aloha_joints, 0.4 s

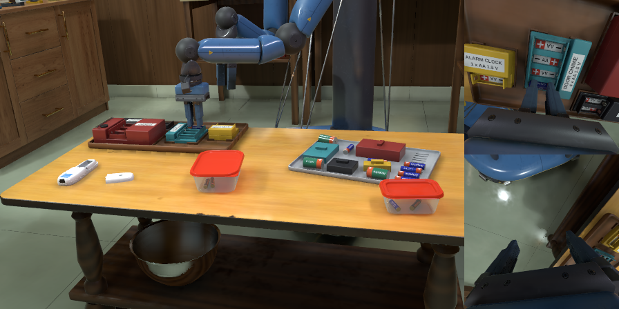R joints -24 -3 122 0 -112 31, 388 -78 107, 11 5 -99, 12 99 6, 94. L joints -15 28 67 0 -96 -120, 584 76 44, 0 0 -100, 70 -71 0, 20. Torso joints 359. Base. Camera 1176 1468 505, -43 -83 -36, -88 48 -6
[-0.268, 0.496, 1.175, 0.001, -1.673, -2.093, 0.21, -0.418, -0.059, 2.129, 0.000, -1.951, 0.546, 1.00, 0.359, 0.000, 0.000, 0.000]

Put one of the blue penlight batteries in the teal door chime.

[-0.266, 0.482, 1.252, 0.000, -1.732, -2.087, 0.61, -0.420, -0.060, 2.136, -0.001, -1.956, 0.547, 1.00, 0.358, 0.000, 0.000, -0.001]
